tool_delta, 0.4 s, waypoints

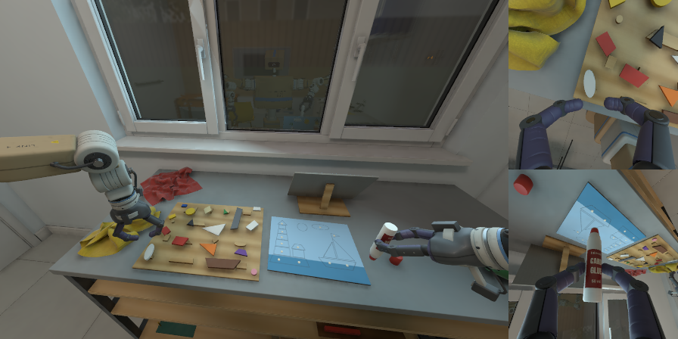R 312 353 255, -34 72 61, -88 -1 -48, 19, tips 0 -18 146, 0 18 146. L -344 462 340, 0 100 0, 96 0 27, 28, tips 0 23 130, 0 -22 130. Base. Head 14 31. Camera 546, 0 52 85, 100 0 0

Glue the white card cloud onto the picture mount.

R500500500500500500485t500521491i500469484 L501493566475487498499t500500499i500500500 B500500500
